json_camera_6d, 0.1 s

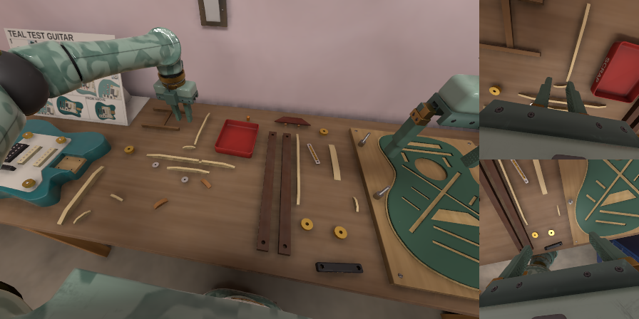R 317 -9 309, 0 62 79, 98 14 -11, 110. L -183 -140 619, 0 62 78, 97 17 -14, 28. Base. Head 10 52. Camera 1358, 0 -62 -79
{"right": {"position": [0.317, -0.009, 0.309], "rotation": [0.173, -0.775, 0.608, 0.985, 0.136, -0.107], "gripper": 0.110}, "left": {"position": [-0.183, -0.140, 0.619], "rotation": [0.222, -0.762, 0.608, 0.975, 0.174, -0.138], "gripper": 0.028}, "base": [0.000, 0.000, 0.000], "head": [0.174, 0.907]}

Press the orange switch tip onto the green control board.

{"right": {"position": [0.318, -0.009, 0.310], "rotation": [0.173, -0.775, 0.607, 0.985, 0.136, -0.106], "gripper": 0.110}, "left": {"position": [-0.183, -0.140, 0.619], "rotation": [0.222, -0.762, 0.608, 0.975, 0.174, -0.138], "gripper": 0.028}, "base": [0.021, -0.039, -0.001], "head": [0.173, 0.908]}
